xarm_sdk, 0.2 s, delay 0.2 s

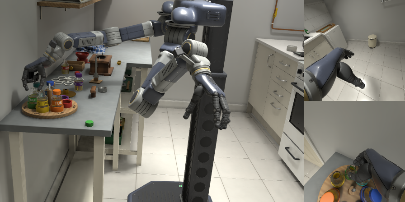R 672 179 103, -2 43 -90, 100 6 0, 21, tips 15 22 124, 15 72 125, 6 43 71, -10 40 63, -21 39 56. L 63 646 185, 24 34 -91, 64 -76 -12, 96, tips 15 12 123, 21 -106 124, 4 -106 125, -13 -107 122, -28 -104 102. Base. Camera 289 1512 546, -8 -94 -34, -100 6 7
right.set_servo_cartesian([672.2, 179.4, 102.9, 179.9, -25.4, 93.5])
right.set_gripper_position(183)
right.move_thumb(15.1, 22.0, 124.3)
right.move_index(14.9, 71.9, 125.5)
right.move_middle(6.3, 43.5, 70.7)
right.move_ring(-10.1, 40.3, 62.9)
right.move_little(-21.5, 39.0, 56.2)
left.set_servo_cartesian([63.0, 645.8, 184.6, -172.5, -23.4, 37.0])
left.set_gripper_position(850)
left.move_thumb(15.0, 12.0, 123.1)
left.move_index(21.1, -105.6, 124.2)
left.move_middle(3.9, -106.2, 125.3)
left.move_ring(-12.6, -106.9, 121.5)
left.move_little(-28.1, -104.4, 102.2)
base.move(0.0, 0.0, 0.0)

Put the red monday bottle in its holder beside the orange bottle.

right.set_servo_cartesian([671.4, 140.8, 145.0, 179.8, -26.9, 91.6])
right.set_gripper_position(200)
right.move_thumb(14.8, 20.2, 124.3)
right.move_index(14.8, 72.9, 125.8)
right.move_middle(6.1, 43.3, 74.5)
right.move_ring(-10.0, 40.3, 65.9)
right.move_little(-21.3, 39.1, 58.1)
left.set_servo_cartesian([63.0, 645.9, 184.6, -172.5, -23.5, 37.0])
base.move(-0.1, 0.0, 0.0)
